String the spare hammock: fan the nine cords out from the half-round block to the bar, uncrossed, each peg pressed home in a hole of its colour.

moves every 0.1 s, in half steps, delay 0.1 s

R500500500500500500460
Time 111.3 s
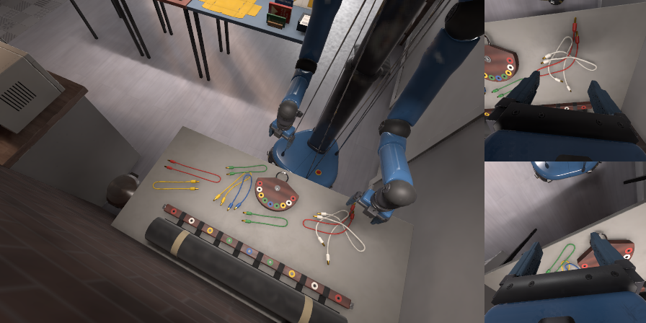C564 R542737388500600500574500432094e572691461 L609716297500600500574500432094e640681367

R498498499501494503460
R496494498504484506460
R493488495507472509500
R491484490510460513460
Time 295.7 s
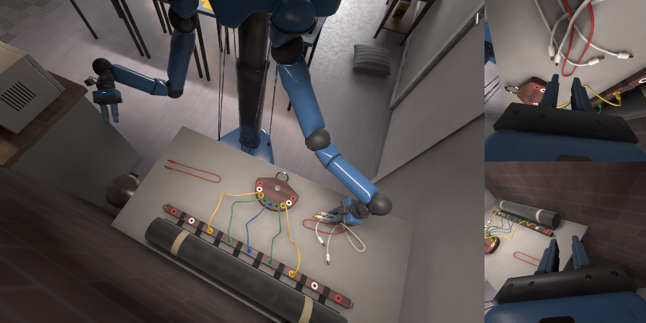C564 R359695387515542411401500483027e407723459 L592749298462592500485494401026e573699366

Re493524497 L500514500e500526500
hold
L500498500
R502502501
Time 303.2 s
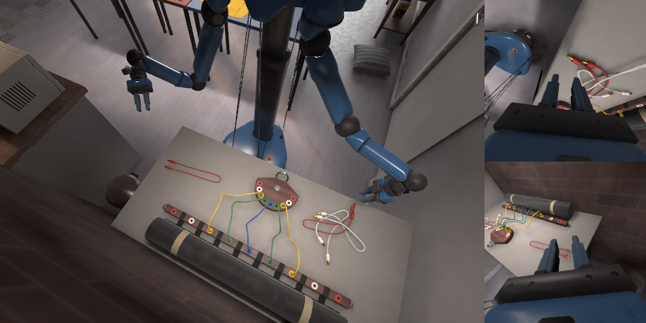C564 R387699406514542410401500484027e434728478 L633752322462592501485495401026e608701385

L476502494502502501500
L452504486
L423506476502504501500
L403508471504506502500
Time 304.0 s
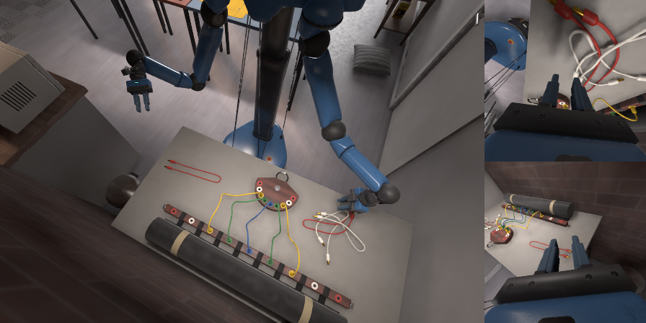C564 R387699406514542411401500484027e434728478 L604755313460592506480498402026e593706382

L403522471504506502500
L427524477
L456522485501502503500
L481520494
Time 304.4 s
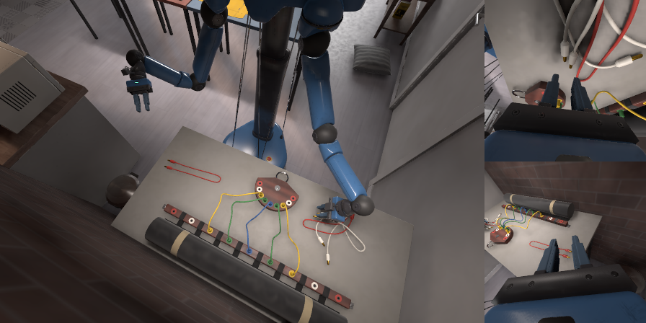C564 R387699406515542411401500484027e434728478 L582760306460591510476500403026e584705377

L494512498
L500506500
hold
hold
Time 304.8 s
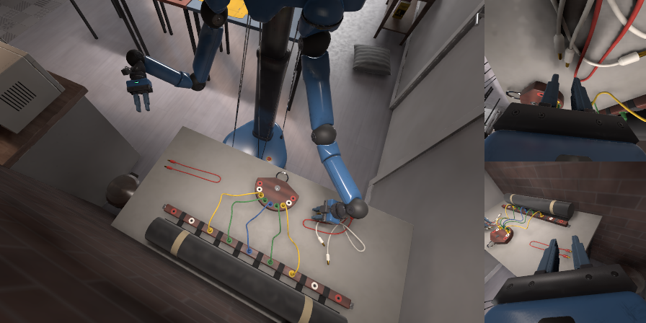C564 R387699406515542411401500484027e434728478 L579764305459591511475500403026e583704376

L500500500
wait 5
L502498501
hold
hold
hold
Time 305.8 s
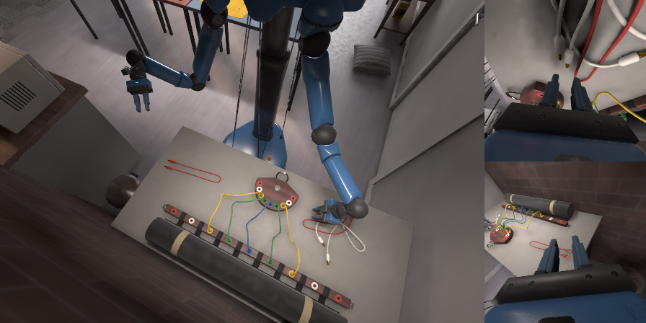C564 R387699406515542411401500484027e434728478 L580764305459591510476500403026e583704376

L502508501500500500495
L501518503
L499522502
L500522500
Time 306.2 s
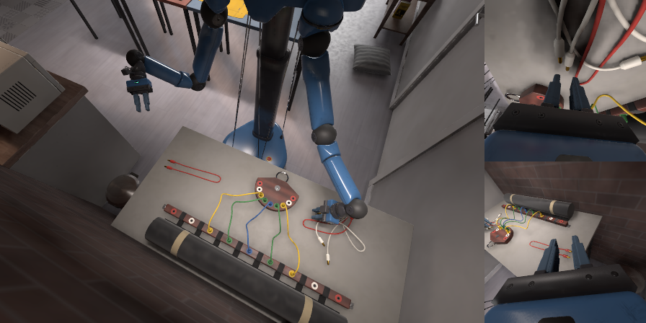C564 R387699406515542411401500484027e434728478 L580766306459591511476500403021e583704376

L500522500
L500524500
L500520500
L500512500
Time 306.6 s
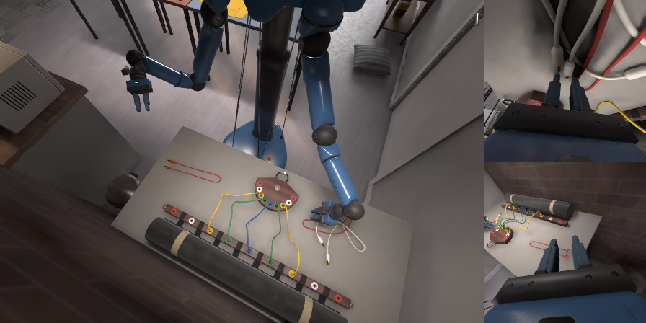C564 R387699406515542411401500484027e434728478 L580771305459591511476500403021e583703375

L500506500
L500506500500500500500
hold
hold
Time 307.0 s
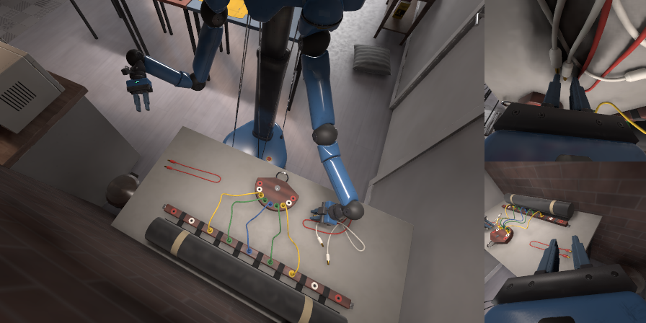C564 R387699406515542410401500484027e434728478 L580772305459591510475500403021e583703375

L500506500500500500479
hold
hold
hold
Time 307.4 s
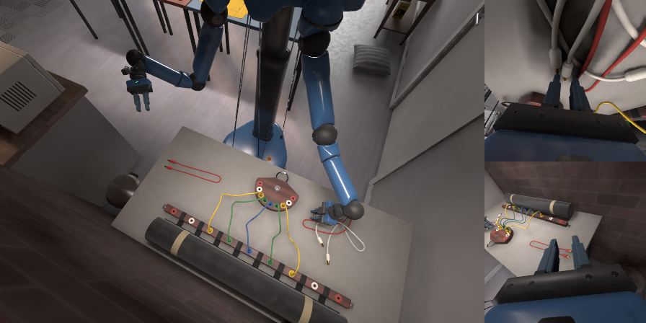C564 R387699406515542410401500484027e434728478 L580772305459591510475499403016e583703375

L500502500
hold
hold
hold
L497492503
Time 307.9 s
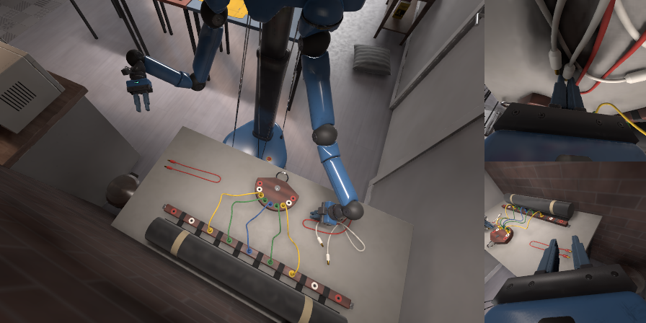C564 R387699406515542411401500484027e434728478 L580772305459591510475499403007e583703375

L491484507
L475482518
L461488529
L452498536
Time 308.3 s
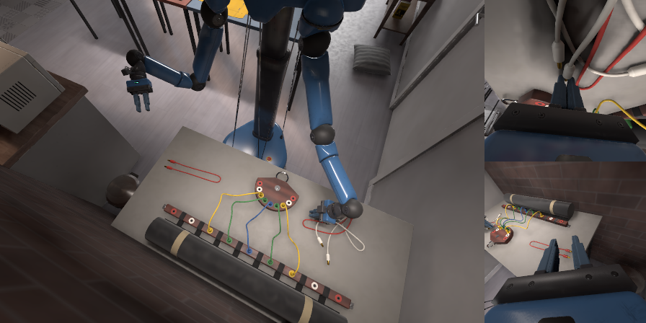C564 R387699405515542411401500484027e434728478 L577770307459591510475499403007e581707378

L451508533
L469516521
L491516507
L501510498
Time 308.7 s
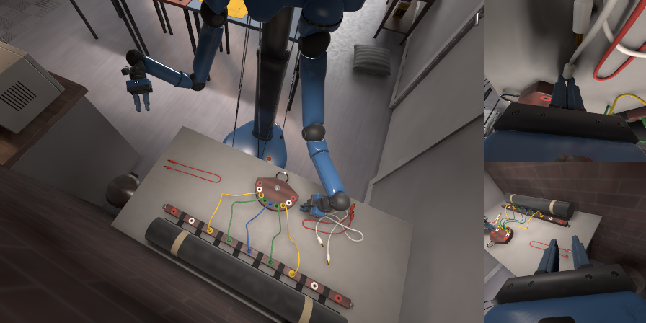C564 R387699406515542411401500484027e434728478 L568771314459591510475500403007e576715386

hold
hold
hold
hold
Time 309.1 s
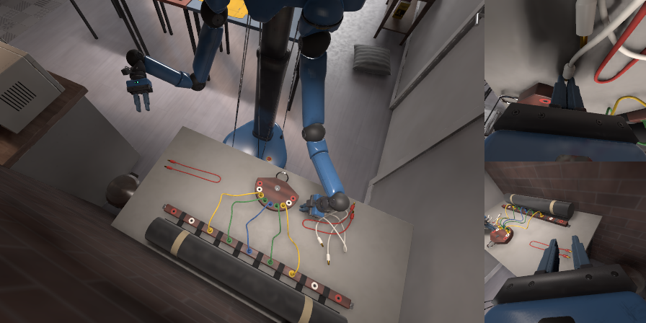C564 R387699406515542411401500484027e434728478 L568772314459591510475499403007e576715386

hold
L500500500500500500520
hold
hold
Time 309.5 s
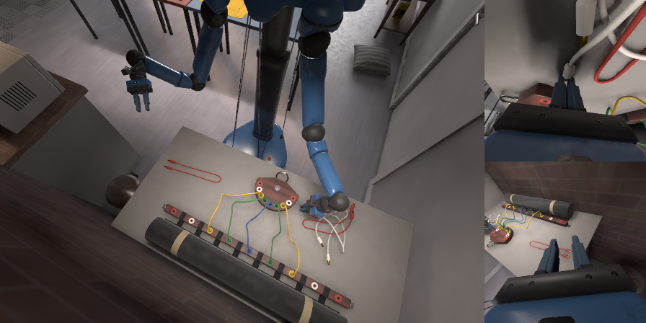C564 R387699406515542411401500484027e434728478 L568772314459591510475500403007e576715386

hold
hold
hold
hold
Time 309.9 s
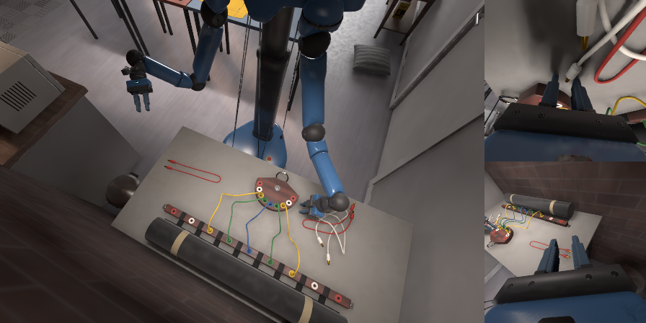C564 R387699406515542411401500484027e434728478 L568773314459591510475500403027e576715386

hold
hold
L512486498
L528464495
L539456491
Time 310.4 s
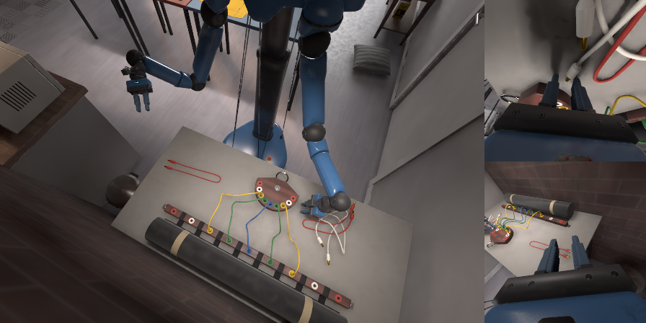C564 R387699406515542411401500484027e434728478 L570770313459591510475500403027e577715386

L540464489
L529478493
L512490497
hold
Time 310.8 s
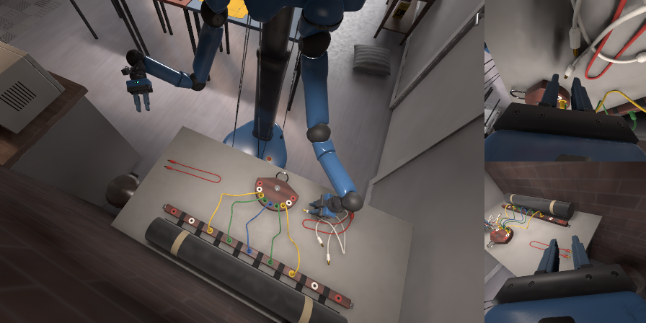C564 R387699406515542411401500484027e434728478 L577764311459591510475499403027e581712383

hold
hold
L500502500500502500500
L500510496502514501500
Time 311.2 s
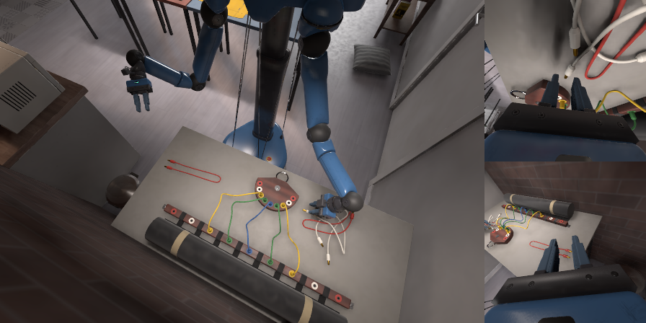C564 R387699406515542411401500484027e434728478 L577764311459591510475500403027e581712383

L498518488502528501500
L498520488501526498500
L499522493501518498500
L501524498
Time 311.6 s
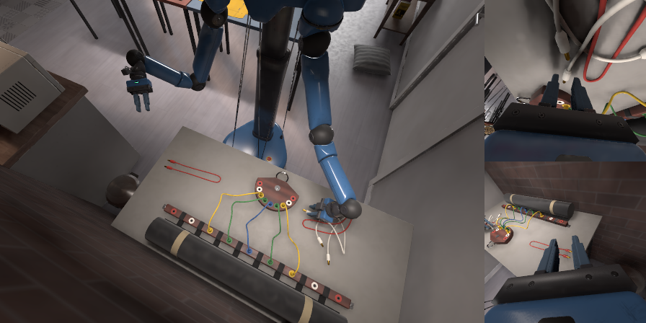C564 R387699405515542411401500484027e434728478 L576768309462591518459501409027e581706377

L500524500
L502520501
L501510498
L501504498
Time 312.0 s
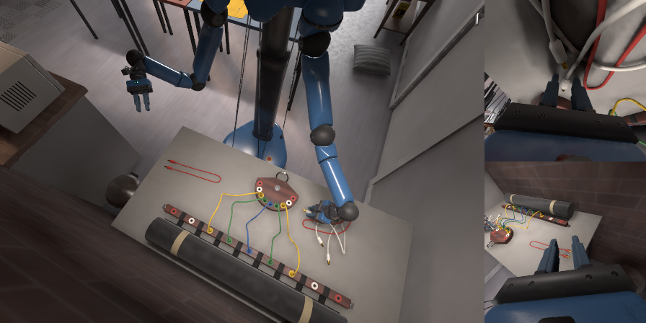C564 R387699406515542411401500484027e434728478 L577772309462591519458501409027e581703374

hold
hold
L500500500500502500474
hold
hold
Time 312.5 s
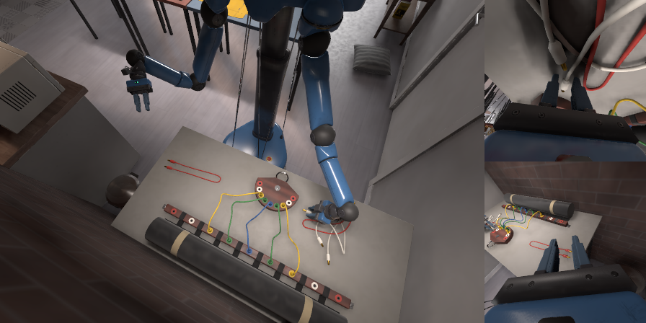C564 R387699406515542411401500484027e434728478 L577773309462591519457501410026e581703374

hold
hold
hold
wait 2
L503494499497498501500
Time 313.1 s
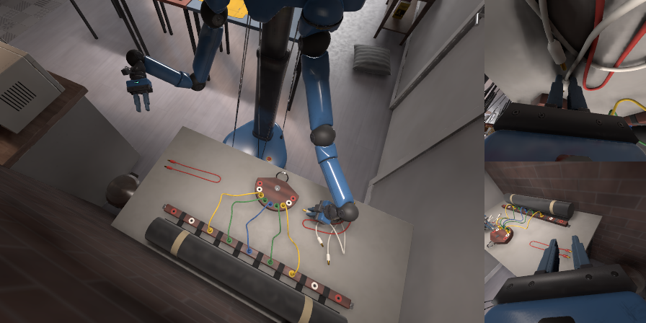C564 R387699406515542411401500484027e434728478 L576773309462591519457501410014e581703374

L506488496
L509480493497496501500
L511474490497496503500
L514468487496494505500
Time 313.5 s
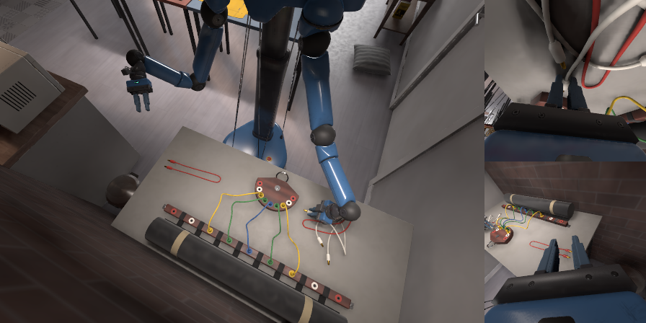C564 R387699406515542411401500484027e434728478 L578770308461591517459499409014e582703375

L519460482496492505500
L524452480494490504500
L527444477491488505500
L531438474491488507500
